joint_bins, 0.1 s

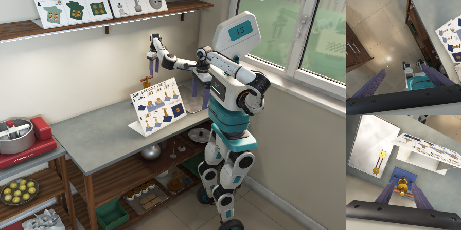R joints 102 5 79 86 -101 -100 139, 357 -584 289, 1 -1 -100, 79 61 0, 58. L joints 151 38 -110 103 140 -100 61, 333 167 453, 0 0 -100, 0 -100 0, 128. Torso joints 399. Base. Camera 956 1436 1222, -30 -80 -52, -94 33 5

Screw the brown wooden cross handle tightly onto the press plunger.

128 123 127 139 126 129 122 128 128 128 128 128 128 128 128 255 129 128 128 128
